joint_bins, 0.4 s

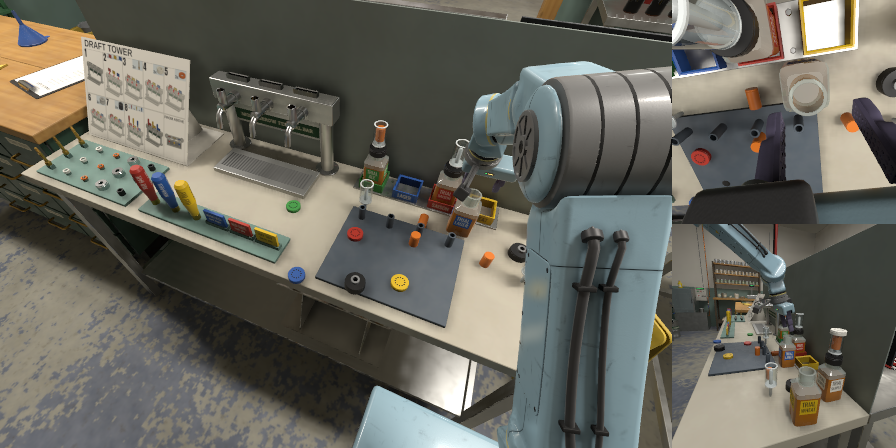R joints -31 33 -20 94 0 46 -8, 620 164 985, 28 2 -96, 7 -100 0, 53. Torso joints 488. Base. Camera 10 216 1471, 59 26 -77, 41 -91 0

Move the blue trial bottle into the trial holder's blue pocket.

131 130 132 136 135 112 126 187 128 128 128 128
